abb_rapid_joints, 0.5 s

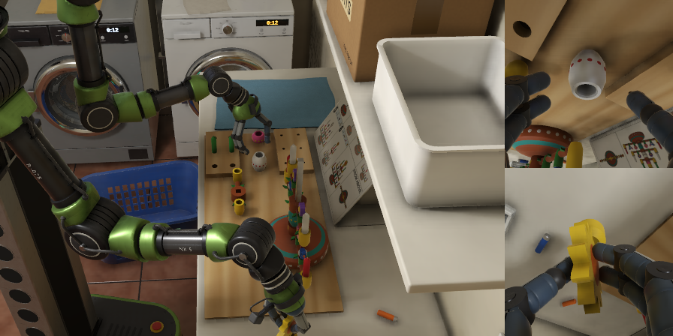R joints 7 19 89 -12 -68 -148, 653 -297 172, 9 13 -99, -82 58 0, 11, tips 0 -16 146, 12 11 146, -12 14 146. L joints 32 -10 106 11 -52 -161, 468 375 90, 29 -29 -91, 70 71 0, 68, tips 0 43 145, 12 -42 147, -12 -42 147. Torso joints 785. Base. Camera 707 -1022 1233, -13 74 -66, 99 17 0
T_ROB_R: MoveAbsJ [7.4,19.0,88.7,-12.0,-68.3,-148.5], vmax, fine, tool0;
T_ROB_R: g_MoveTo 11.1;
T_ROB_R: Set_thumb [0.0,-15.6,145.9];
T_ROB_R: Set_index [11.5,11.0,146.3];
T_ROB_R: Set_middle [-11.5,14.1,145.7];
T_ROB_L: MoveAbsJ [31.6,-9.5,106.5,10.9,-52.5,-160.5], vmax, fine, tool0;
T_ROB_L: g_MoveTo 67.5;
T_ROB_L: Set_thumb [0.0,42.9,145.5];
T_ROB_L: Set_index [11.5,-41.7,146.8];
T_ROB_L: Set_middle [-11.5,-41.8,146.5];
Set_torso [785.0];
Set_base [0.0,0.0,0.0];

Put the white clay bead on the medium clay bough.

T_ROB_R: MoveAbsJ [7.4,19.0,88.8,-12.0,-68.3,-148.5], vmax, fine, tool0;
T_ROB_R: g_MoveTo 0.0;
T_ROB_R: Set_thumb [0.0,6.2,136.0];
T_ROB_R: Set_index [11.5,-3.4,140.2];
T_ROB_R: Set_middle [-11.5,-3.3,138.3];
T_ROB_L: MoveAbsJ [29.9,-9.0,102.2,10.0,-48.4,-159.2], vmax, fine, tool0;
T_ROB_L: g_MoveTo 57.3;
T_ROB_L: Set_thumb [0.0,37.9,145.4];
T_ROB_L: Set_index [11.5,-36.7,146.8];
T_ROB_L: Set_middle [-11.5,-36.8,146.5];
Set_base [0.0,0.1,0.0];
